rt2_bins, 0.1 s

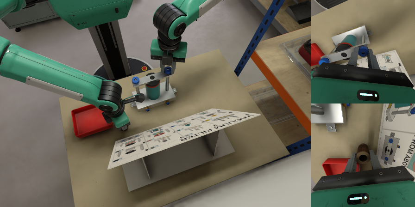R 582 -52 54, 0 0 -100, 98 18 0, 35. L 494 169 177, 0 0 -100, 48 88 0, 25. Base. Camera 888 -3 745, -44 13 -89, 34 94 -3

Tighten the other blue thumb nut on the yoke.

0 128 128 128 128 128 128 196 128 128 128 129 128 82 254 128 128 128
